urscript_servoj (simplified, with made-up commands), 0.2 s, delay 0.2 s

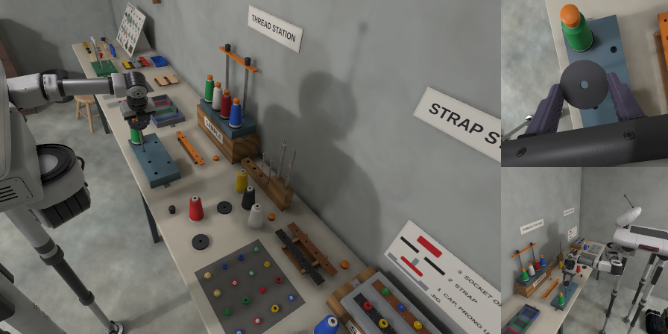R joints -109 106 88 118 100 89 -99, 521 417 198, 0 43 -90, 100 0 0, 53. Torso joints 663. Base. Camera 345 -571 830, 45 60 -67, 84 -54 8
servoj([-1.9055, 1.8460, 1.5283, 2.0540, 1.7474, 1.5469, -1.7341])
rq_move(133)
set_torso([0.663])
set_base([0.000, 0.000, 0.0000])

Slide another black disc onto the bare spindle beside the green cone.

servoj([-1.9049, 1.8159, 1.5773, 2.0285, 1.7975, 1.5108, -1.7150])
rq_move(160)
